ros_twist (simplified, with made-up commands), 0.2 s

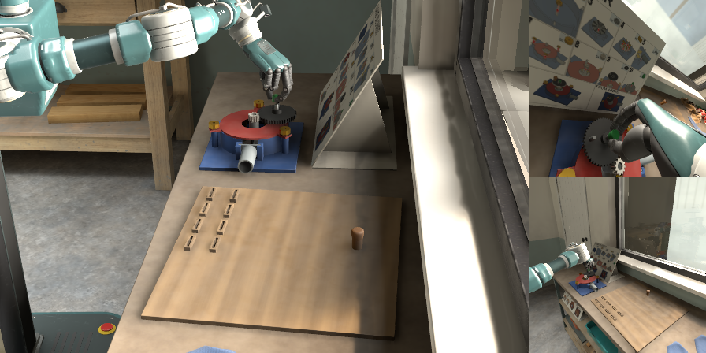R 601 122 118, 1 -1 -100, 81 -58 1, 11, tips 14 33 124, 24 60 125, 6 58 125, -11 43 55, -22 42 50. Base. Camera 620 -1741 906, -2 88 -47, 100 1 -3

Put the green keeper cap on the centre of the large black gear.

twist: {linear: {x: 0.005, y: 0.002, z: -0.012}, angular: {x: -0.04, y: 0.00, z: 0.00}}
gripper: {position: 0.000}
thumb: {thumb_x: 0.000, thumb_y: 0.000, thumb_z: 0.000}
index: {index_x: 0.000, index_y: 0.000, index_z: 0.000}
middle: {middle_x: 0.000, middle_y: 0.000, middle_z: 0.000}
ring: {ring_x: 0.000, ring_y: 0.000, ring_z: 0.000}
little: {little_x: 0.000, little_y: 0.000, little_z: 0.000}
cmd_vel: {linear: {x: 0.000, y: 0.000}, angular: {z: 0.00}}
